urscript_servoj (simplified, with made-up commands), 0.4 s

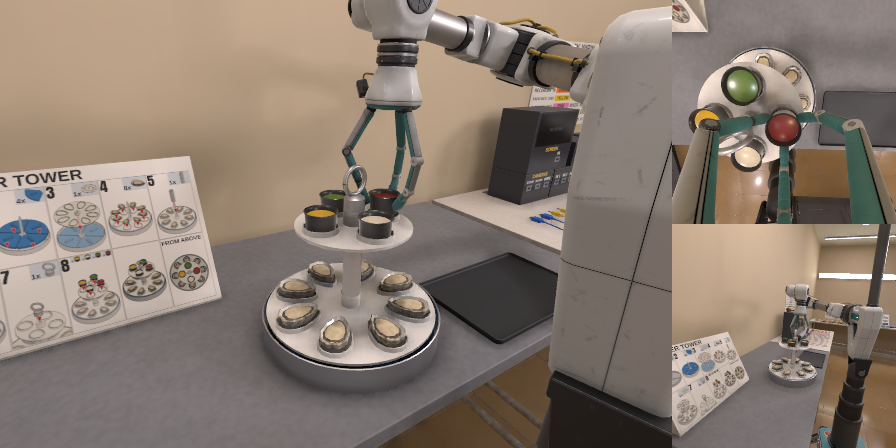R joints 103 46 -83 121 -76 97 30, 366 -106 1058, 0 3 -100, -68 -73 -2, 46, tips 0 -30 200, 26 14 199, -25 15 199. Torso joints 343. Base. Camera 14 366 1253, 65 -66 -38, -71 -71 1
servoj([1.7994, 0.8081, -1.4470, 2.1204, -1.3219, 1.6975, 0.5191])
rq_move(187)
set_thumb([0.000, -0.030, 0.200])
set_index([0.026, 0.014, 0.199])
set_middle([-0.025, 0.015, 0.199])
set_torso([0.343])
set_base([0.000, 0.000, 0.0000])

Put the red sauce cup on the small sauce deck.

servoj([1.7803, 0.8113, -1.4563, 2.1313, -1.3450, 1.6825, 0.5222])
rq_move(182)
set_thumb([0.000, -0.032, 0.199])
set_index([0.027, 0.014, 0.199])
set_middle([-0.027, 0.016, 0.200])
set_base([0.000, 0.000, 0.0002])
